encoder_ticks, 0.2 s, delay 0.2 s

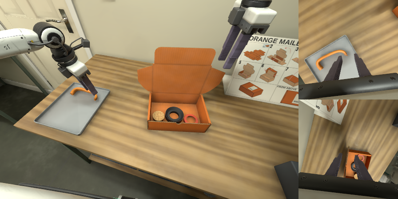R joints 105 23 -86 56 -84 105 -62, 585 -203 1052, 0 0 -100, -100 -10 0, 44. L joints 98 61 -102 93 -88 76 3, 518 346 892, 14 -6 -99, -49 -87 -2, 43. Torso joints 330. Base. Head 9 49. Camera 147 12 1296, 65 10 -75, 15 -99 0
3238,2314,1066,2681,1090,3244,1341,44,3165,2739,885,3111,1048,2913,2085,43,330,0,0,2048,2145,2602

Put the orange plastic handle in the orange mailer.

3239,2314,1066,2679,1090,3245,1340,44,3133,2844,887,3019,1059,2797,2075,40,330,0,0,2048,2144,2602
